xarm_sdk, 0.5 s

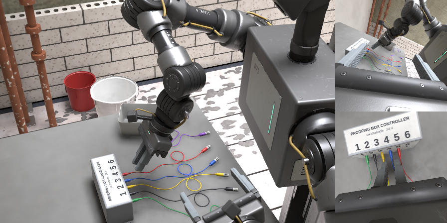R 461 10 95, 49 10 -87, 20 -98 0, 16. L 329 259 256, 26 -96 -7, -95 -27 18, 110. Camera 512 850 937, -12 -78 -62, -99 15 0
right.set_servo_cartesian([461.5, 9.8, 94.7, 180.0, -29.9, 11.6])
right.set_gripper_position(125)
left.set_servo_cartesian([329.0, 259.5, 255.9, 110.9, -78.8, -5.5])
left.set_gripper_position(850)

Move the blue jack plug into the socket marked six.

right.set_servo_cartesian([476.1, 13.3, 67.6, 180.0, -30.0, 11.5])
left.set_servo_cartesian([328.8, 259.6, 256.0, 110.9, -78.9, -5.5])
